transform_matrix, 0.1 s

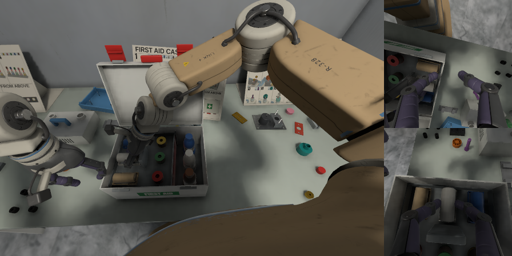R 380 81 111, 15 52 -84, 95 -31 -2, 24, tips 0 -21 146, 0 20 146. L 312 172 175, 0 0 -100, 8 100 0, 40, tips 0 29 146, 0 -28 147. Base. Camera 88 -27 563, 56 -23 -79, -38 -92 0
right matrix: 0.277 0.949 0.149 0.380 0.797 -0.314 0.516 0.081 0.536 -0.024 -0.844 0.111; gripper: 0.024; thumb: 0.000 -0.021 0.146; index: 0.000 0.020 0.146
left matrix: -0.997 0.080 0.002 0.312 0.080 0.997 0.004 0.172 -0.002 0.004 -1.000 0.175; gripper: 0.040; thumb: 0.000 0.029 0.146; index: 0.000 -0.028 0.147
base: 0.000 0.000 0.000

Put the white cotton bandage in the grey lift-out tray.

right matrix: 0.277 0.949 0.149 0.380 0.797 -0.314 0.515 0.080 0.536 -0.024 -0.844 0.110; gripper: 0.009; thumb: 0.000 -0.010 0.141; index: 0.000 0.005 0.140
left matrix: -0.997 0.080 0.002 0.312 0.080 0.997 0.005 0.172 -0.002 0.005 -1.000 0.175; index: 0.000 -0.027 0.146
